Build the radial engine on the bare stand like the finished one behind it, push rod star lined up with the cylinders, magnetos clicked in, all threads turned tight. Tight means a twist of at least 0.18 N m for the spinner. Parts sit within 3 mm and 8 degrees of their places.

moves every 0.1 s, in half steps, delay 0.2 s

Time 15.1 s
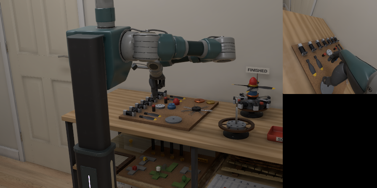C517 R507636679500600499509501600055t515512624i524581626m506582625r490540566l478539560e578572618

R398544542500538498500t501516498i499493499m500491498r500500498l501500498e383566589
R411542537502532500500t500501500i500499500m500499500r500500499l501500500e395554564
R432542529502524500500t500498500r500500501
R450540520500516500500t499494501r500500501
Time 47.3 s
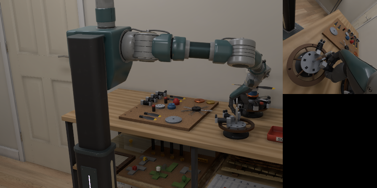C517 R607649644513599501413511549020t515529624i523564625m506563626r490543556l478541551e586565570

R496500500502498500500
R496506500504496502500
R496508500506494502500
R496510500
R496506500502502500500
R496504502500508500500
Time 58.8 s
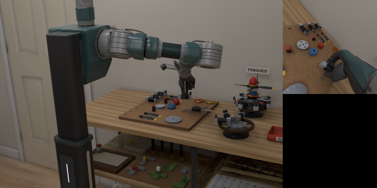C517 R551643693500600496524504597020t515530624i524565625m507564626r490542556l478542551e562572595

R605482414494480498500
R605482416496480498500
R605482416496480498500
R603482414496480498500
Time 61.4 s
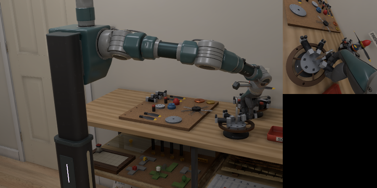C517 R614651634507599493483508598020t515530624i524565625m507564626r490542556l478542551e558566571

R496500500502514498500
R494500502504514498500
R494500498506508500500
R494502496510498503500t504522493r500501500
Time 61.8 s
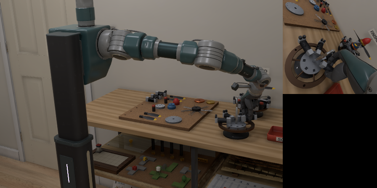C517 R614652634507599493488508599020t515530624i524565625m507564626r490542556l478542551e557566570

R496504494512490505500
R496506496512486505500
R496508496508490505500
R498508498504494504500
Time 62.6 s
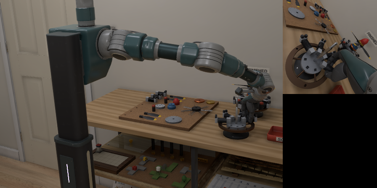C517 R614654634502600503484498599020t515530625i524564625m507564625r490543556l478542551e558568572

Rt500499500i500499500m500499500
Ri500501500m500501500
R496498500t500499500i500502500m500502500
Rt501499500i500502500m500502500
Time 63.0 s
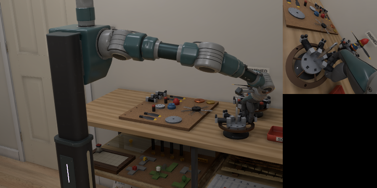C517 R614654634502600503484498599021t515528625i523565625m506565626r490543556l478542551e558568572

Rt501498500i500503500m500503500
Rt500494500i500506500m500506500r500498503l500499503
Ri500504500r500499503
Rr500498506l501498506
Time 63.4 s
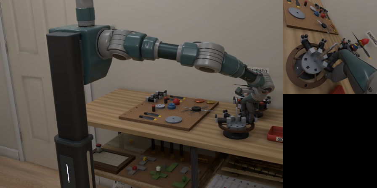C517 R614654633502600502484498599026t516526625i523568625m506567626r490543556l478542551e558568572

Rr500500504l500499504
R496494500t500495500i500505500m500505500r500500504l500500502
R496492500r500500502l500500502
R496482498i500504500r500500502
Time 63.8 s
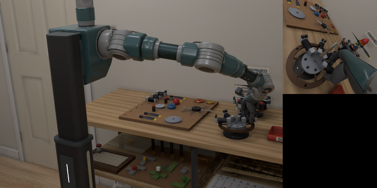C517 R614654633502600502484498599036t515521625i523572625m506572626r490541562l478539556e558568572

R496472500r500500502
R494450506502504500500m500500499l501500501
R487434517502506500500r500499501l501500501
R467432544500508500500
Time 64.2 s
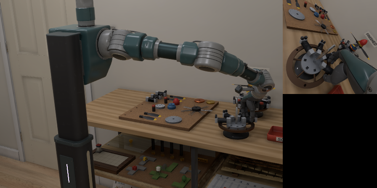C517 R614651633502600502484498599045t515517625i523577625m506577626r490541565l478539558e557567571

R446444574498510500500l500500501
R430472599500512500500
R422498608500516500500
R412512608500516500500
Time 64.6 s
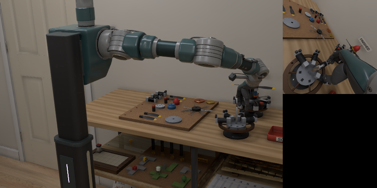C517 R608639642502600502489498599045t515517625i523577625m506577625r490540566l479539559e556562566

R406512603500518500500
R402512599500518502500
R398512599502518502500e515514543
R398514597500520500500
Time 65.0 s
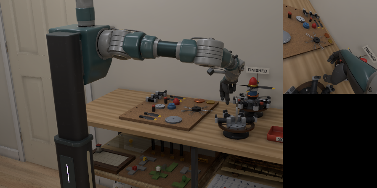C517 R591639663503600501500499600045t515517625i523577625m506577625r490540566l479539560e557564570

R398512597500520500500
R399514595500520500500
R401512595502520500500
R401512595500522500500
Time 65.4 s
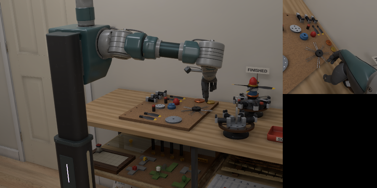C517 R571642683502600501513499599045t515517625i523577625m506577625r490540566l479539560e560568581

R400512597500522500500e498544604
R398512597500520500500e489544614
R398510597502518500500e479546615
R399512595500518500500e469546616
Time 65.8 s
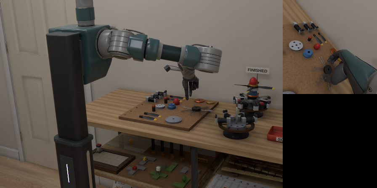C517 R551645702501600500527500596045t515517625i523577625m506577625r490540566l479539560e561577600

R401512595500518500500e459542619
R401512595500516500500e449536618
R401514593502514500500e437534618
R407514585502512500500e434528605
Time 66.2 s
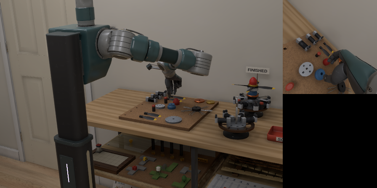C517 R531648722501600500539500592045t515517625i523577625m506577625r490540566l479539560e555586625

R416514576500512500500e433522591
R433518559500508500500
R448522544502506500500
R472524524
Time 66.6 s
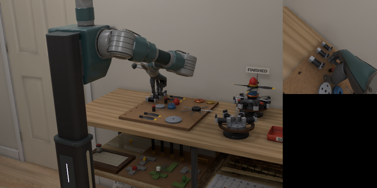C517 R512651740500600500548500588045t515517625i523577625m506577625r490540566l479539560e542592646

R487522509
R496514500500500498500
hold
hold
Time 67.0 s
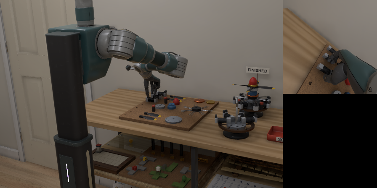C517 R505655747500600500550500586045t515517625i523577625m506577625r490540566l479539560e535595653

R500510500502500502500t500504500i500497500m500498500
R502522498504500506500t500506500i500495500m500495500
R504526498i500495500
R500520498502500502500t500505500i500495500m500496500
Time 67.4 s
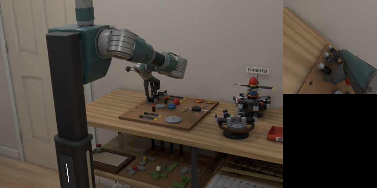C517 R505657747500600501550500586044t515517625i523576625m506577625r490540566l479539560e534596653

R496514500t500505500i500495500m500496500
R496510500t500505500i500495500m500496500
Rt500505500i500495500m500496501
R498502498t500505500i500495500m500496501
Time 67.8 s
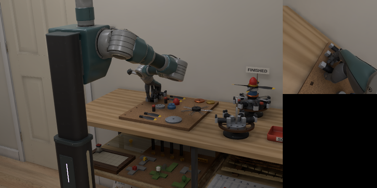C517 R506662747497600502550500586031t515524625i523569625m506571625r490540566l479539560e534598651

R498502498t500505500i500495500m500495500
Rt500500499i500500499m500494499
Rt500506498i500496499m500497499
Rt501515496i499493498m500494498r500500498l500500498
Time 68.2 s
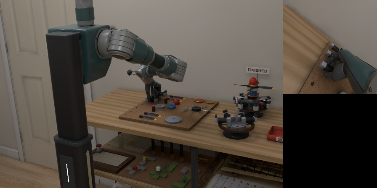C517 R506662747497600502550500586022t515528625i524565626m506566626r490540566l479539560e534599651

R496498500t502523493i498489497m499491496r500500497
R496486500t502524492i498489496r500500497l501500497
R500470498i498488496m499490495r500500497
R511452489m500490496r500500497l501501498e525474492
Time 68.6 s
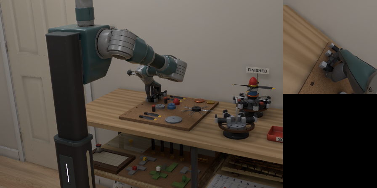C517 R506662747497600502550500586020t515529624i524564625m506565626r490540564l478539558e534599651

R528442474500502500500r500500497l501500498e540466479
R554444448498502500500r500500497l500500498
R578456426498504500500
R593470411496504500500r500501497l500500498
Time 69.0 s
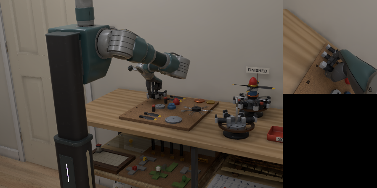C517 R508654744497600502551500586020t515530624i523564625m506565625r490540560l479540555e538594649

R597480407496504500500e562468402
R597484407496504500500
R599484405496504500500r499501499l500501499
R599484405496504500500
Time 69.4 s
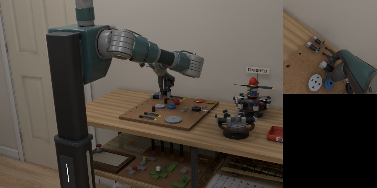C517 R527647727498600500553501585020t515530624i523564625m507565625r491541557l479540553e552589632

R599484405496504500500e530458394
R599484405496506498500t502522493r500502499l500501499
R601482405496506498500
R599484405494506500500
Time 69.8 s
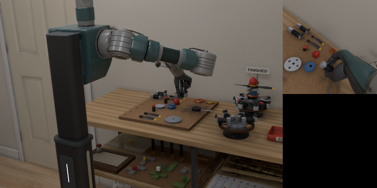C517 R548645708498600498555503583020t515530624i523564625m507565625r490542557l478541552e560582610

R600484403494506500500
R599484405496506500500
R599484405496506500500
R599484405496504500500
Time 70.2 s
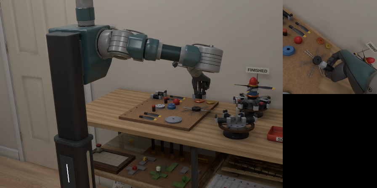C517 R569642689498600495559505581020t515530624i523564625m507565625r490543556l478541551e561574590

R600484403496504500500
R600484403496506498500
R598484403496506498500
R592482401496506500500
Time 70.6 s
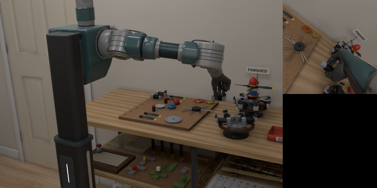C517 R590639669498600492561507579020t515530624i523564625m507565625r490543556l478541551e559567575

R582482394496504500500
R553482380496504500500
R522488371496504498500
R495510383
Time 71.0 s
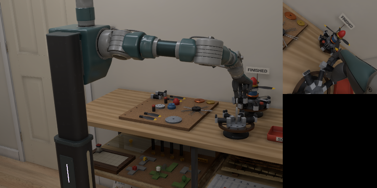C517 R610636649498599490565509576020t515530624i523564625m507565625r490543556l478541551e556562566

R483538406498502500500e475478458
R484558445498502502500
R490560475498502500500
R495550492
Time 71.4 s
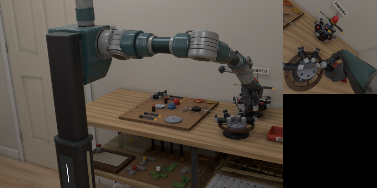C517 R612638625499599488566510574020t515530624i523564625m507565625r490543556l478541551e549554554

R496532500
R496514502
hold
hold
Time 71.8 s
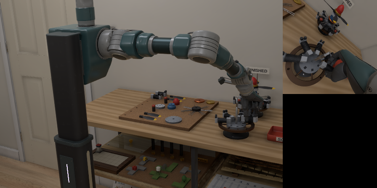C517 R611648622498599487567510574020t515530624i523564625m507565625r490543556l478541551e550555555

hold
hold
R496502500502502502500
R496508498504502504500
R496510498504502504500
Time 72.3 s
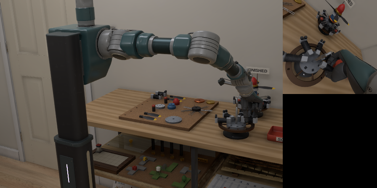C517 R611649622498599488567510574020t515530624i523564625m507565625r490543556l478541551e550556556

R496508500
R496506502500504500500
R498504502500510498500
R498500504500514498500
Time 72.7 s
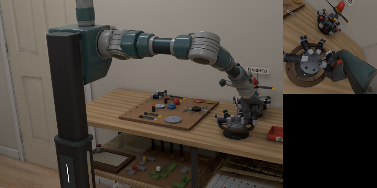C517 R611651622496599490568511573020t515530624i523564625m507565625r490543556l478541551e551556556

R496500504502516496500
R494502502504508496500
R492504497506496494500i499489497
R492504495509490493500
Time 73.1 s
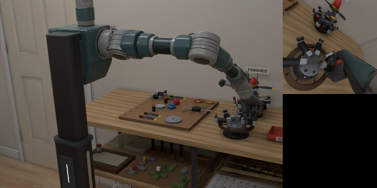C517 R611652622496599491575509566020t514530624i523564625m507565626r490543556l478541551e551556557

R492506495513488493500
R494506496510490497500
R496506496
R494504500502498500500
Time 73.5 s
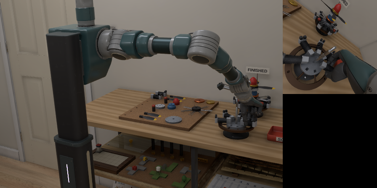C517 R611653622500600498570501571020t514530624i524564625m507565626r490543556l478541551e550555555

R494502500
hold
hold
hold
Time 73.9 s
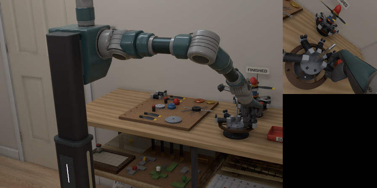C517 R611654622500600499569500572020t515530624i524564625m507565626r490543556l478541551e550555555

R494498502t501511497i499494499m499495498
R494496502t500499500i500499500m500499500
Ri500501500m500501500
Rt500499500i500502500m500502500
Rt500499500i500502500m500502500
Rt500498500i500503500m500503500
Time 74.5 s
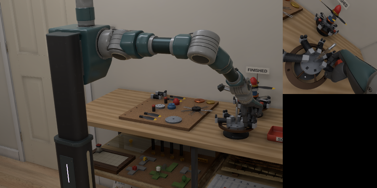C517 R611654622500600499569500572023t515528625i524565626m506566626r490543556l478541551e550555555

Rt500494500i500506500m500506500r500498504l500500502
Ri500505500m500504500r500499503l500499503
Rr500498507l501497504
R494500502r500500504l501498505
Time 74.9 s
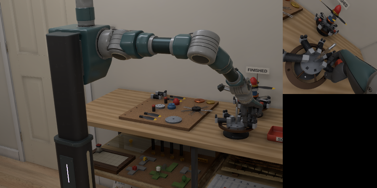C517 R611654622500600499569500572030t515525625i524570626m506570626r490543557l478541552e550555555

Rr500500504l500500503
Rr500500502l500501503
R494498502r500500502l500500502
hold
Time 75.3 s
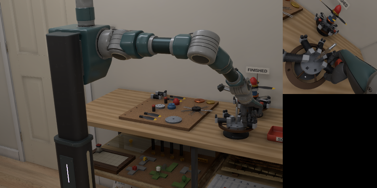C517 R610654622500600499569500572036t515522625i524572626m506572626r490541563l478539557e550555555

R494496502t500496500i500504500m500504500r500499501
R496494502t500495500m500505500r500499501l501500501
R496488502i500504499m500504499
R496480500
R494462502i500501500
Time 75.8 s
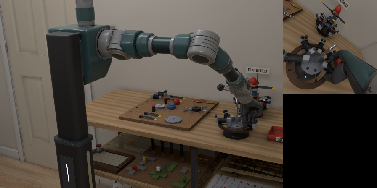C517 R610653622500600499569500572042t515519625i524575626m506575626r490541565l478539559e550555555

R494438504
R489414511
R482394521500498500500
R467390542502496500500
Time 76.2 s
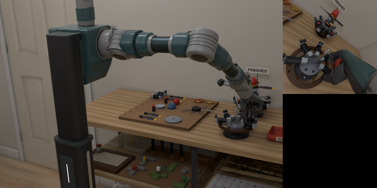C517 R610646622500600499569500572046t515517625i524577626m506577625r490540566l479539560e548552552

R451404566502496500500
R435438591500496502500
R426478607500494502500
R421508612500494500500
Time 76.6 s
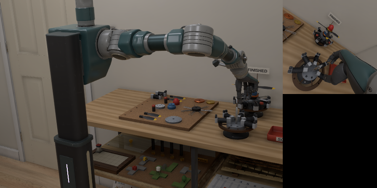C517 R606627628501600500568500574046t515517625i524577626m506577625r490540566l479539560e544548548

R421522614500496500500
R419522614500496500500
R419522612500494500500
R417522612500494500500
